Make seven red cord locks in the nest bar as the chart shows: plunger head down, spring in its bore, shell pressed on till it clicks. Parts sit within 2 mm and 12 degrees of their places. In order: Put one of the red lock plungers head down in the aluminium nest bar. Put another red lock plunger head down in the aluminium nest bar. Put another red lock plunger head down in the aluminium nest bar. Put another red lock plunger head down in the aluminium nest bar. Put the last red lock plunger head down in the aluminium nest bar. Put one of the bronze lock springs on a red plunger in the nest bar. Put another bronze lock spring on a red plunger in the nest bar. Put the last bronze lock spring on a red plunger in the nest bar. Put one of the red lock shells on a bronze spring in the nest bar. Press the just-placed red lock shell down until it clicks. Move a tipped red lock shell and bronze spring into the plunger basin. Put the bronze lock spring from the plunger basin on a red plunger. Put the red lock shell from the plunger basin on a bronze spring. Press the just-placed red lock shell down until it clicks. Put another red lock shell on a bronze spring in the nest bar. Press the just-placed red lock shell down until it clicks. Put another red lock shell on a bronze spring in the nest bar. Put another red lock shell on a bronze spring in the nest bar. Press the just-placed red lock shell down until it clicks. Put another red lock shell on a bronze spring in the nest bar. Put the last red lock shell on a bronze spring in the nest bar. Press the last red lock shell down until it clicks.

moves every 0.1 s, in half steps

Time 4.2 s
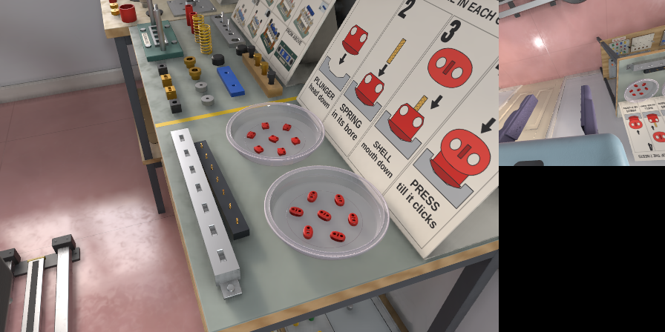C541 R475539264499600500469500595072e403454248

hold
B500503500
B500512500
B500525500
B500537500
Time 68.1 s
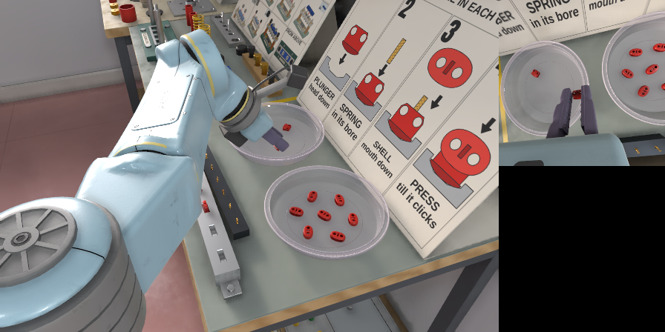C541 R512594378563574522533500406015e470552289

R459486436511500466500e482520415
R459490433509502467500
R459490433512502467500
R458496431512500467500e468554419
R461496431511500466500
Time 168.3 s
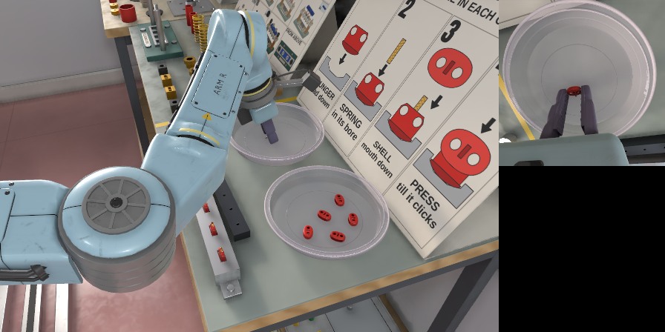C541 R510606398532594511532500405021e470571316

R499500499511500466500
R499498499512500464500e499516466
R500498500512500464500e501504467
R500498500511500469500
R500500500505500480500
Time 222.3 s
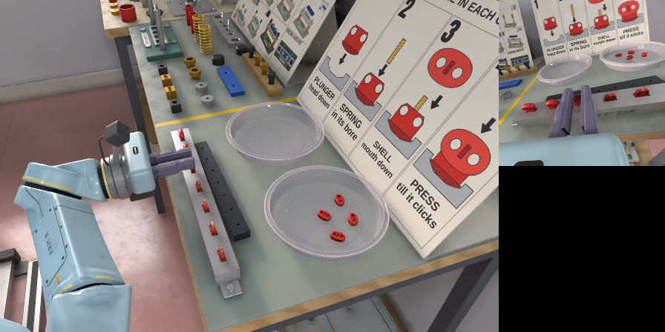C541 R478595372595500532532501405013e464586282

hold
hold
hold
R501496499
R501494499500498500507
R500496500
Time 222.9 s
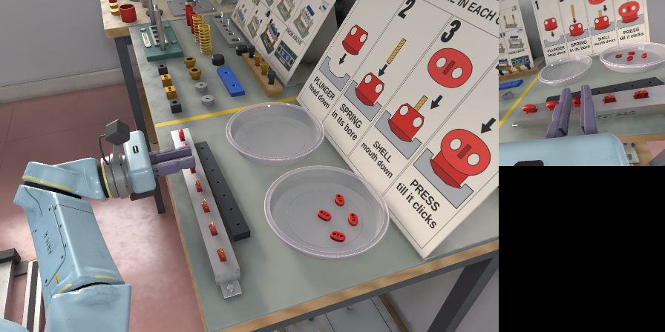C541 R478594371594500533533501406020e464585282

hold
hold
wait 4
R500500500500500500493
hold
hold
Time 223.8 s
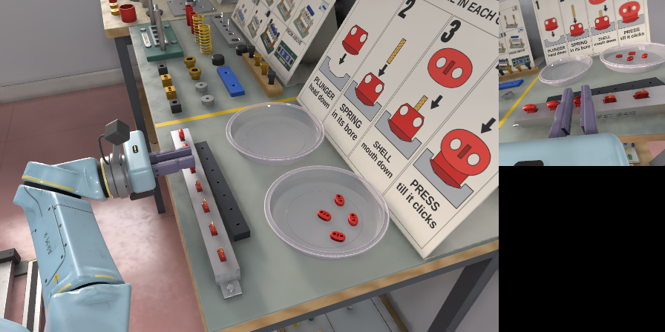C541 R478594372594500533533501406013e464585282

hold
R500502500
R500504500
R500506500
R500506500
R500504500
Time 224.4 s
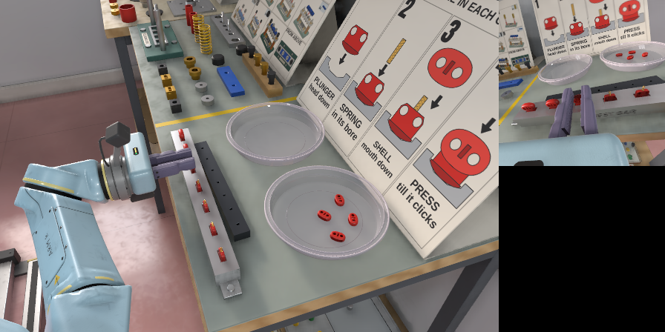C541 R478595372594500533533501406013e464586282

hold
hold
hold
R500498500
R500494500
R500492500500500500515
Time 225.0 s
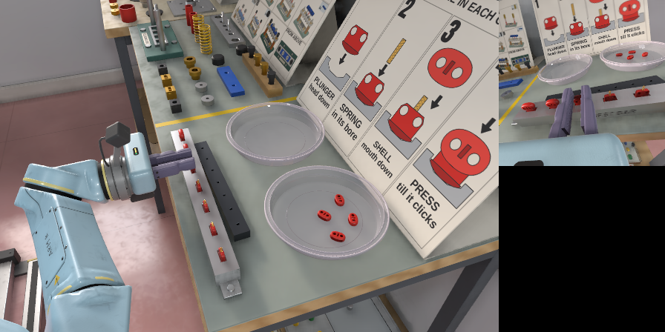C541 R478595372594500533533501406013e464586282

hold
hold
hold
hold
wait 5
R500492500
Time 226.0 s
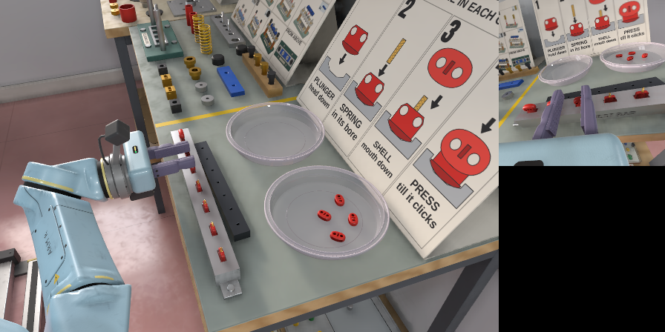C541 R478595372594500533533501406028e464585282

R501484499499500501500
R504484499490500513500
R508488497482500524500e508468491
R517490494478498529500
R524494490478498529500
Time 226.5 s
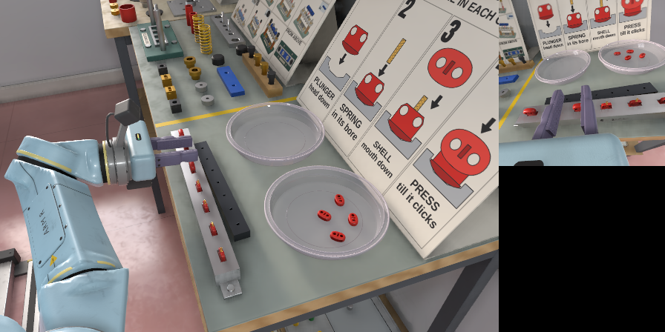C541 R480591371593518533534495406028e466578280

R529496487478498529500
R535498484479496530500
R542498482481496529500
R548500479479496530500
R551502479479494530500
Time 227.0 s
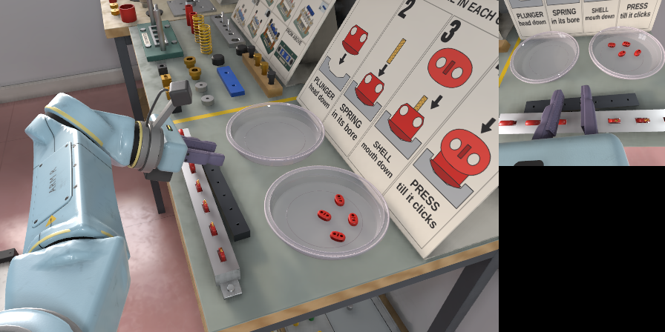C541 R491591366583548529540486409028e466558273

R552502478481492529500
R555504475479492530500e490452476
R558504475481492531500e491462483
R556506476482492530500e496470496
R556506476482492530500e499472501
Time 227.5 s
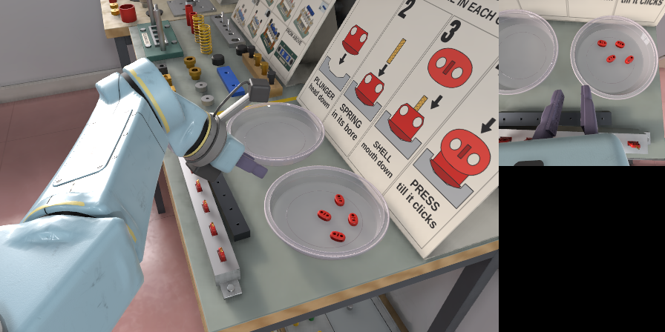C541 R506592360564574523551482416028e464546268

R556508476482490530500e502478510
R555510478482490530500e505482518
R552510478482490530500e509488528
R549510478482490530500e510494532
R544510481484490531500e513502541
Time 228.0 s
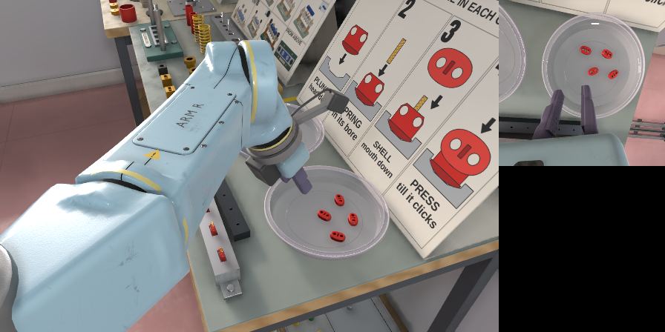C541 R520595354538591513563485424028e466542274

R538510484486490531500
R531510488486490531500
R527510490486488531500
R520510494486488531500
R511510494488490530500
